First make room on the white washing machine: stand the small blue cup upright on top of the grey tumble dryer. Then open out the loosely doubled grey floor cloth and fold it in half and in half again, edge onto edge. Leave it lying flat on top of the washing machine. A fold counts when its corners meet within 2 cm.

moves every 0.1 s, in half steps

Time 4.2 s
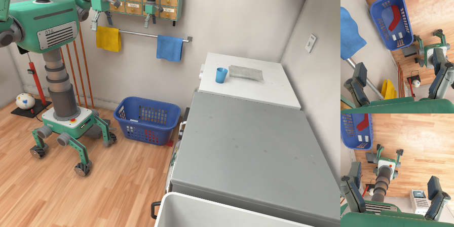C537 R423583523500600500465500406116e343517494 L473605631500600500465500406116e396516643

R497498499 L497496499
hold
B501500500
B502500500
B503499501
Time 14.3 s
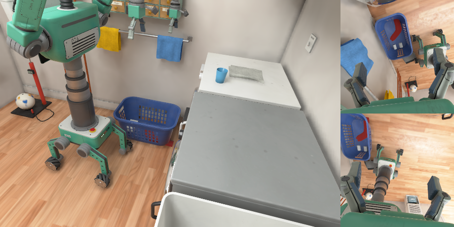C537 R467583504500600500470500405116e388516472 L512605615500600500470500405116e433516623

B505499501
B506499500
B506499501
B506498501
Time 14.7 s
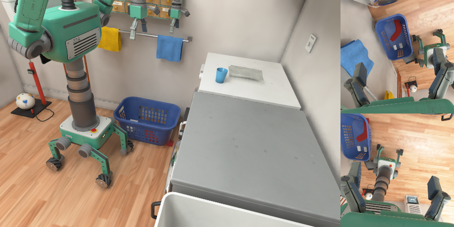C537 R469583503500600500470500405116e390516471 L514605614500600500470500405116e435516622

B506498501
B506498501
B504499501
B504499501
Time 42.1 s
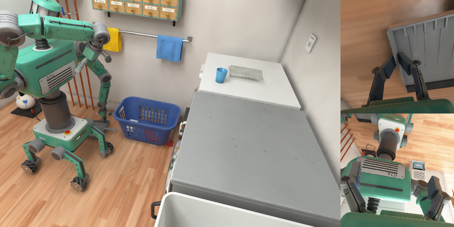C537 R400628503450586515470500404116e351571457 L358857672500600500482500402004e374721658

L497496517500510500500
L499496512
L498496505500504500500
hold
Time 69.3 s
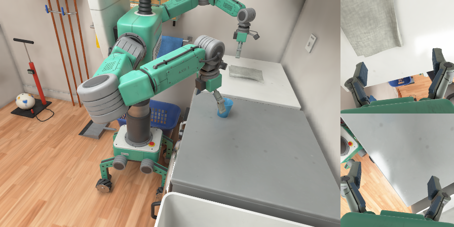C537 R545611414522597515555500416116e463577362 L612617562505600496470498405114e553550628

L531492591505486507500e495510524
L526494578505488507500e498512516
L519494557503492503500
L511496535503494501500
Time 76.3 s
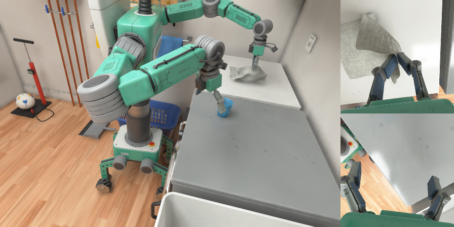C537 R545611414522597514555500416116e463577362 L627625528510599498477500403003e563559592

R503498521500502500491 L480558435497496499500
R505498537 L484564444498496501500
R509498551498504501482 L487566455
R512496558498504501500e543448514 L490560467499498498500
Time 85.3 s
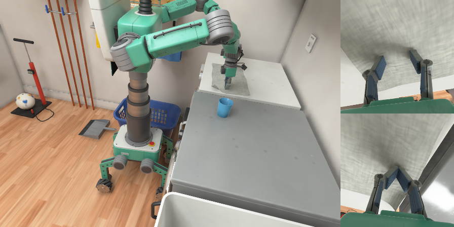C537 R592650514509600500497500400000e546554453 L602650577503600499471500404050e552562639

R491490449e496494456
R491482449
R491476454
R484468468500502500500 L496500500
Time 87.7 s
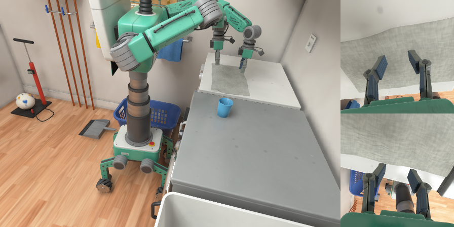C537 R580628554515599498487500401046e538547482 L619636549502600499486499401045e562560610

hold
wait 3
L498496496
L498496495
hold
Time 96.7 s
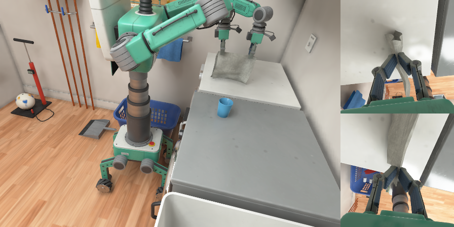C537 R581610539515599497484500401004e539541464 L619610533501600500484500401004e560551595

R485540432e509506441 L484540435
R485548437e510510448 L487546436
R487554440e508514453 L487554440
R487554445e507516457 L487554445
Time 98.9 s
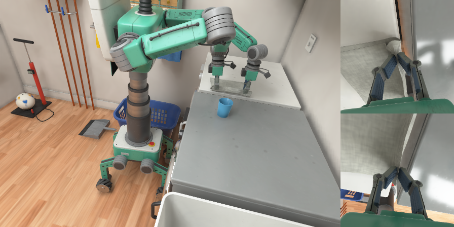C537 R574645506515599497484500401004e543549438 L613645500502600500484500401004e561572566

hold
hold
hold
R500492504 L498492505
R500484509 L498482510
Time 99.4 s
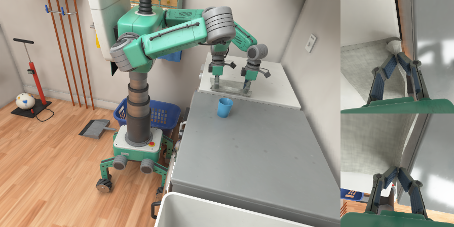C537 R574644507515599497484500401004e543548439 L613644500502600500484500401004e561572566

R501470517497500499500 L499468518497500499500
R501458526496500500500 L501456526496500500500
R504450538494500501500e499492533 L504450538495500502500
R506450548492500501500e502496543 L506450548493502503500
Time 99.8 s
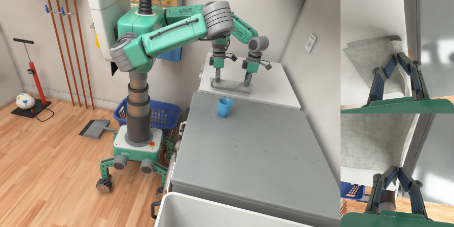C537 R575636513515599494484497401004e542545443 L613636506501600497484497401004e562566573

R507456556490502502500e504498559 L506458554490502502500
R507466560487502501500e504502573 L507466560487500501500e511488574
R509482564487500501500e505512581 L509480564486500502500e510500577
R509494566487500501500e505522585 L509494564486502504500e508508573
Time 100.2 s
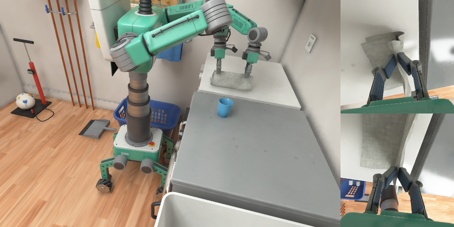C537 R577631526513598485483488402004e542545458 L616630519500599487483488402004e563562589

R509508560487500501500e505530581 L509508560488502503500e507514565
R506520552489500500500e504536575 L507520551490500502500e506522554
R504526538492500501500e504538559 L504526538492500501500
R503526527494502501500 L502524525494500501500
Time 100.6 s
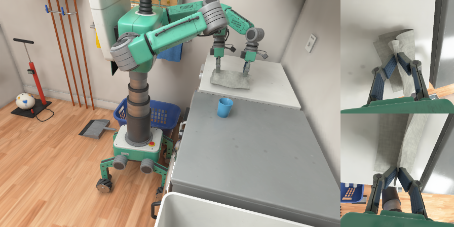C537 R579635536511597478483480404004e543551473 L617635529498598480483480404004e564565602

R499520513 L499518513
R498510505 L499510507
R497502499
hold
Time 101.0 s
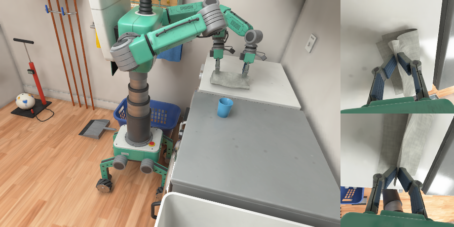C537 R579638538512597477482479404004e543554477 L618638531498598479483479404004e564566605

hold
R497498499
hold
R498498496 L498496496
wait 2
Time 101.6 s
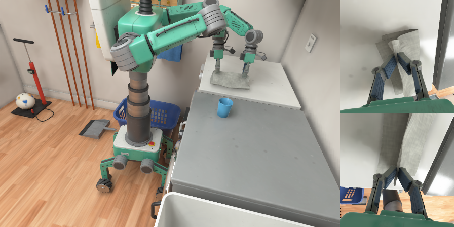C537 R579638538512597477482479404004e543554477 L618638531498598479483479404004e564566605

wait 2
R495490493 L497490493
R494482487504500498500 L494482487502502499500
R493468479506500499500 L493468479506502499500
R492458471508500499500 L491458469510500498500
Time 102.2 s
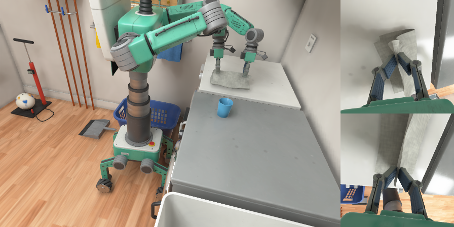C537 R579635536512597479482481403004e543551473 L617634529498598481482481403004e564564602

R492446462511500500500e499470439 L491448460512500497500
R490440457513500499500e497470429 L490442458512500497500
R490440457513500499500e491468430 L490440458512500497500
R489442459513500499500e487470436 L489442459513500499500
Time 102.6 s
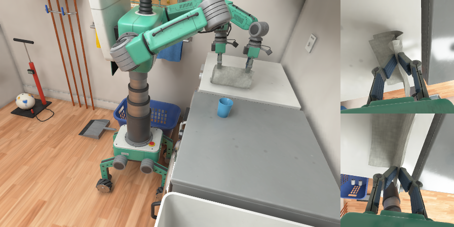C537 R577624527514598488482490402004e541542459 L616623520500599490482490402004e562558591

R490444463510500498500e488476442 L490444463512500497500
R492448466508500499500 L492448466510500498500
R493450468506500499500 L493452468506500499500
R494454472506500499500 L492454471505500498500
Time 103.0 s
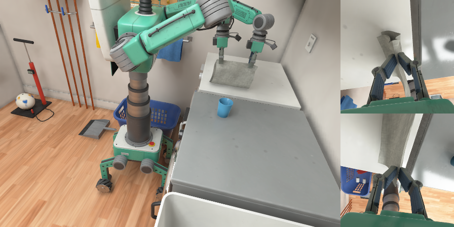C537 R576613520515599494482497402004e537536447 L614613513501600497482497402004e559554580

R495456478 L492456477505500498500
R495458483503500501500e493494475 L493460484
R496464491e496498482 L496466491
R498472495 L498470496
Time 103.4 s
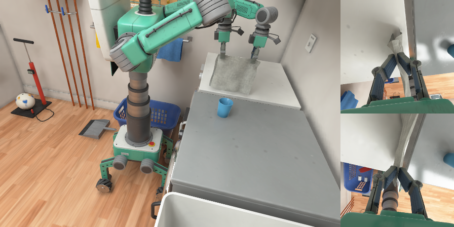C537 R575604516515599497482500402004e535534441 L614605509502600499482499402004e557551574

R498480501 L498478501502500499500
R496486502 L497486503
R496492502
R498496501502500499500
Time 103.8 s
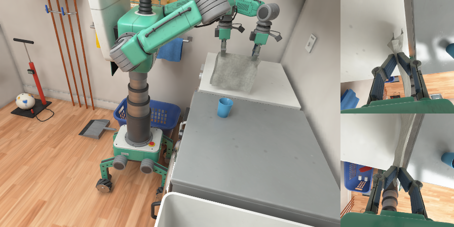C537 R575602516515599497482499402004e534532441 L614602508502600500482500402004e556550572

hold
hold
L496496502
hold
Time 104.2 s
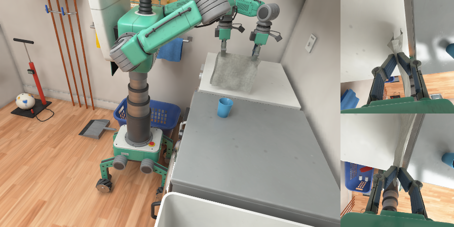C537 R575602516515599497482500402004e534532441 L614602508502600500482500402004e556550572

hold
L497496503
R497496503
hold
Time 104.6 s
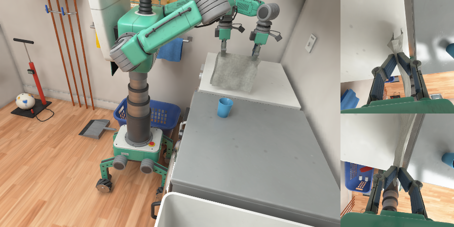C537 R575602516515599497482500402004e534532441 L614602509502600500482500402004e556550573

L496498502
hold
R497498499
hold
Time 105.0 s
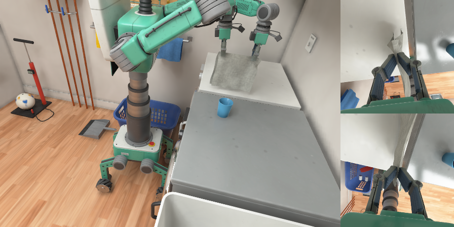C537 R575602516515599497482500402004e534532441 L614602509502600500482500402004e556550573

hold
hold
hold
hold
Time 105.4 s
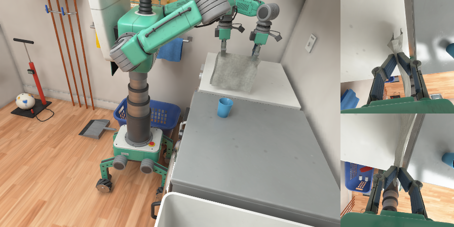C537 R575602516515599497482500402004e534532441 L614602509502600500482500402004e556550573

hold
hold
hold
hold
hold
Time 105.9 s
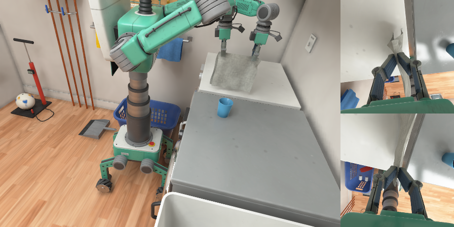C537 R575602516515599497482500402004e534532441 L614602509502600500482500402004e556550573

hold
hold
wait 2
Re510514498
Re522532490
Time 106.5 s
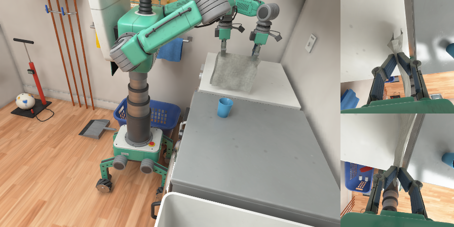C537 R575602516515599497482500402004e534533441 L614602509502600500482500402004e556550573

Re528548485 Le505514498
R498498501e531554486
Re530554489
R498500505 L496500506
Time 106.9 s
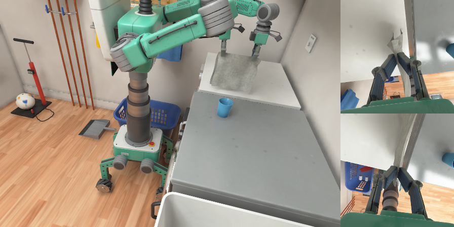C537 R575602516515599497482500402004e540543437 L614602509502600500482500402004e557551573

R499506512e512522508 L497506512
R502514523499500498500e512518521 L500512524
R504520533e515518533 L505518535
R508524547 L507524550
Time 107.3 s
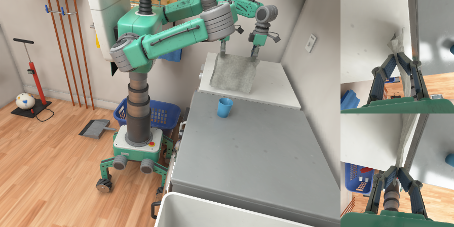C537 R576605520515599497482500402004e542546441 L614605513502600500482500402004e558551578

R509528560 L509526560
R509530566 L509528566
R508532568e516530565 L510532568
R509538566e515538563 L509540566
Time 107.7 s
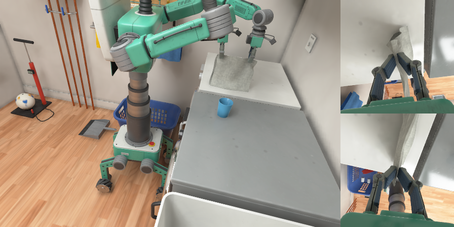C537 R579612533515599497482499402004e545550455 L617612526502600500482500402004e560551590

R510546561 L509546564
R508552558 L508550558
R506552554e507544556 L506552554e511532541
R506556548e509554551 L506556548
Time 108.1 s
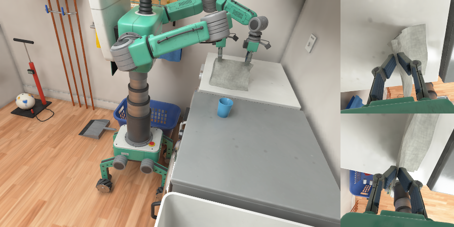C537 R581623546515599497482499402004e546558468 L619623539502600500482500402004e561555601

R506558543e508556547 L507556545
R506556539e502550545 L506554539
R505550535e499544542 L505552535
R503544531e497540538 L503546531
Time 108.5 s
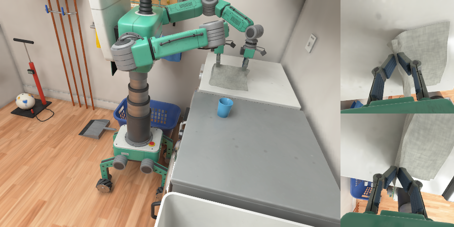C537 R583636555515599497482499402004e547568478 L621636548502600500482500402004e562561608

R501540528 L503538527
R501532522 L502532523
R500524515 L499524518
R500516511 L500514511
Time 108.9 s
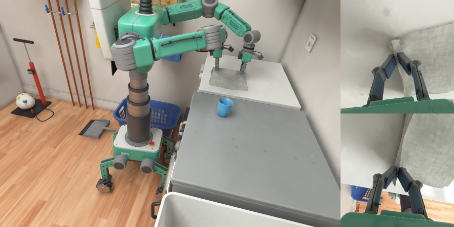C537 R584643561515599497482499402004e546573484 L622644554502600500482500402004e563564611

R498508505 L499508507
R496502502 L499502503
hold
hold
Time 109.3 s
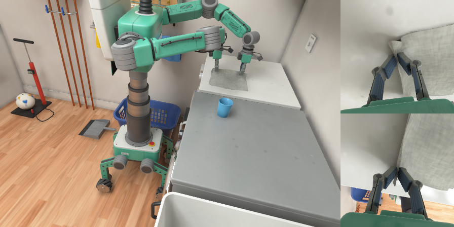C537 R584645562515599497482500402004e546574485 L622645555502600500482500402004e563565612

hold
hold
R498496496
R498496495 L498496495
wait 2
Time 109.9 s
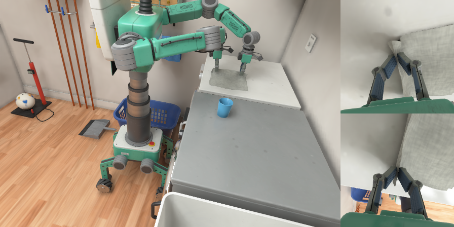C537 R584645561515599497482500402004e546574485 L622645554502600500482500402004e563565611

hold
R496490495 L498490496
R496482491 L496482491
R494468481503500501500 L494468481502500499500
R492458473504500500500e508482464 L492456473504500498500
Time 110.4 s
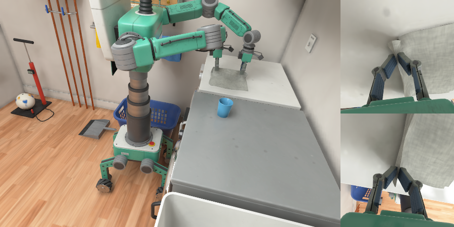C537 R583642560515599497482500402004e546571482 L622642553502600500482500402004e563563610

R490450463506500499500e510476448 L490450463506500499500
R486450454508502499500e510472439 L486450454508502499500
R485456446510502498500e509472426 L486456443512502497500
R485466441513502499500e508480420 L484466439512500497500
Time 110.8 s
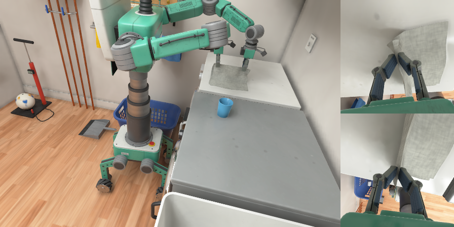C537 R581632551517598503482506402004e549564468 L620632544503600506481506402004e562558601

R485480437513502499500e507488416 L483480436514500498500
R485494437513500499500e505498417 L483492437514502496500
R485510441513500499500e502504425 L484510439512502497500
R486520449511502500500e501514434 L486520447510502498500
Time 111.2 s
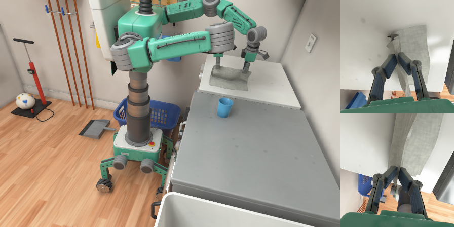C537 R578631538518598512481516403004e549562450 L617631530505599515481516403004e562558586

R489524461508502499500e502520449 L489526459508500499500
R492526471 L492524471505500498500
R493520484502500499500 L493520484
R495510493502500499500 L495510493502502499500
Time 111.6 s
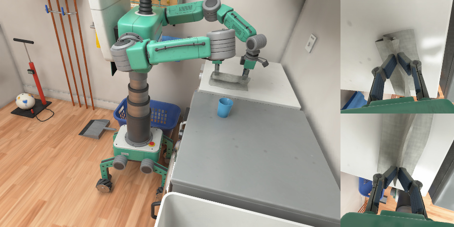C537 R577637531519597516480520404004e549565442 L615637523506598519481520404004e561562578

R497504497 L497504499
hold
L498496501
hold
hold
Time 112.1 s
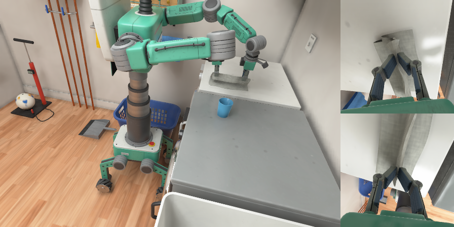C537 R577637531519597517480520404004e549565441 L615637523506598520480521404004e562562577

hold
L497498503
R497496503
hold
hold
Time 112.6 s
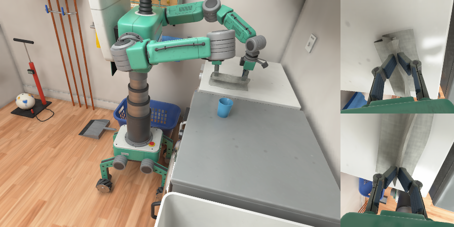C537 R577637531519597517480520404004e549565441 L615638523506598520480521404004e562562578

hold
R497500497 L497500497
R496506495 L496504495
R496512491 L494510492
R494516487 L493516488
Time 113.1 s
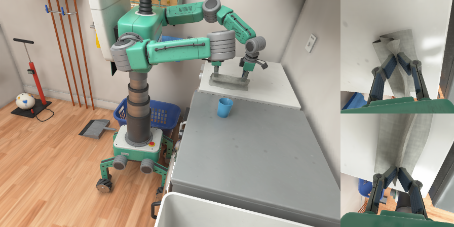C537 R576639530519597517480520404004e549566441 L615639522506598520480521404004e562563577

R491520484 L492520486
R492524486 L492522486e503528488
R494522492 L493520490
R496516495 L496518495
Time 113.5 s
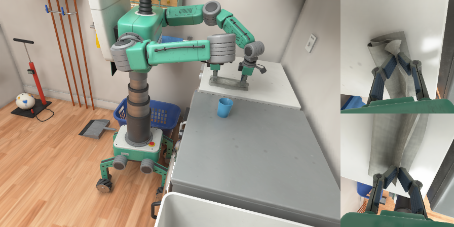C537 R575644527519597517480521404004e549568439 L613644519506598520480521404004e562567575

R497510497e503516497 L497510499
R497508497 L498506501
hold
hold
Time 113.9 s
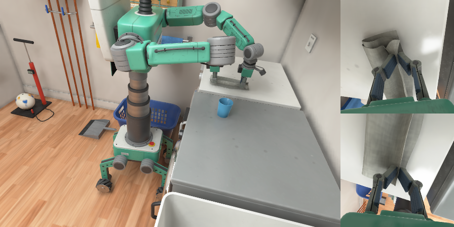C537 R575646527519597517480521404004e550569438 L614646519506598520480521404004e562568574

L496498502
hold
hold
hold
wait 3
